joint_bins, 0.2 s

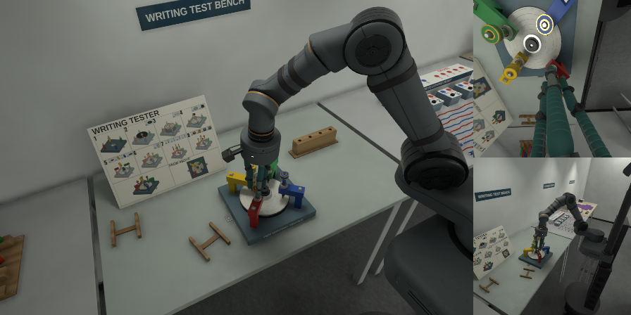R joints -12 -34 28 106 -15 49 85, 485 300 167, 7 4 -100, -77 -63 -7, 29. Torso joints 785. Base. Camera -19 559 786, 70 -28 -66, -43 -90 -7

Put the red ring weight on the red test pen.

128 128 128 128 128 128 128 79 128 128 128 128
